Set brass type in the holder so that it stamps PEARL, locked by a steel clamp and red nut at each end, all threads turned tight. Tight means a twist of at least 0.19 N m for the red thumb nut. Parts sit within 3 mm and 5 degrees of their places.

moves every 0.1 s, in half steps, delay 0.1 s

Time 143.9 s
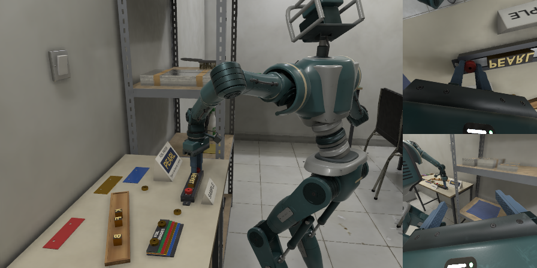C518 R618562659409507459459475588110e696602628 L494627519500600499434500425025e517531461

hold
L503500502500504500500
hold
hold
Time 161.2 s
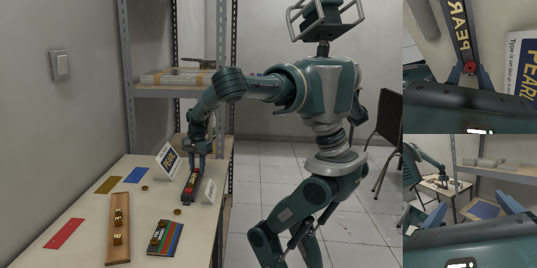C518 R618562659409507459459475588110e696602628 L494628520500600499418501557034e518534460

hold
hold
L499500502500524500500
L500500500500566500500
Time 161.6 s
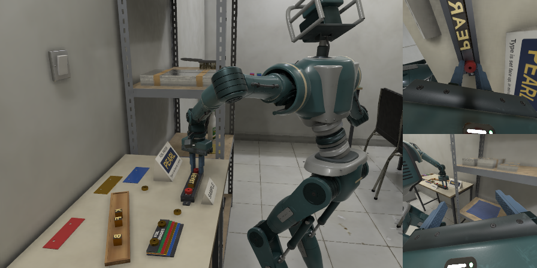C518 R618562659409507459459475588110e696602628 L494628520500600499419501558025e518534460

L499500502500594500500
L499500502500604500500
L499500502500604500500
L499500502500602500500
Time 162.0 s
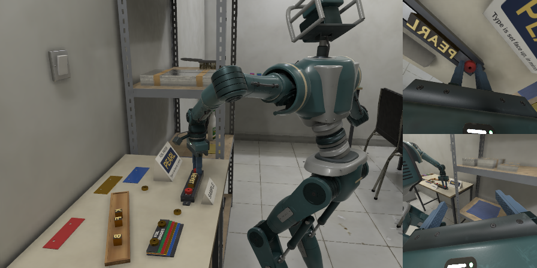C518 R618562659409507459459475588110e696602628 L495628519501600499476501597025e517533460

L498500503500602500500
L498500503500602500500e500506497
L499500504502604501500
L498500506502604501500
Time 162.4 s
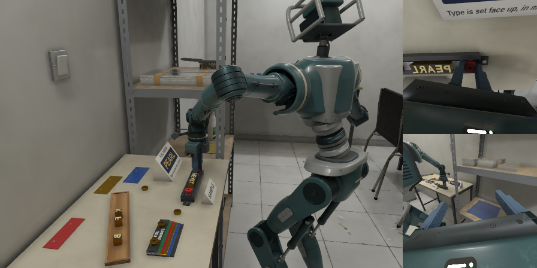C518 R618562659409507459459475588110e696602628 L495628519501600499551501586025e517533460

L498500506502604501500
L499500507502604501500
L499500507503604500500
L499500507501604498500
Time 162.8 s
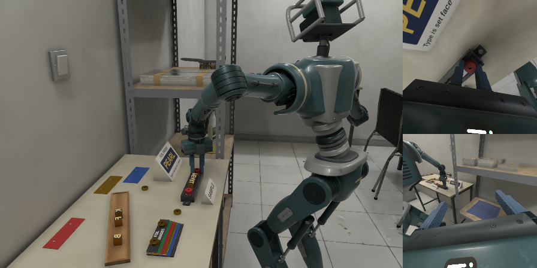C518 R618562659409507459459475588110e696602628 L494628519500600499597500525025e517532460

L501500508501604498500
L502500507503602500500
L502500507503604500500
L502500507503604500500e501504498
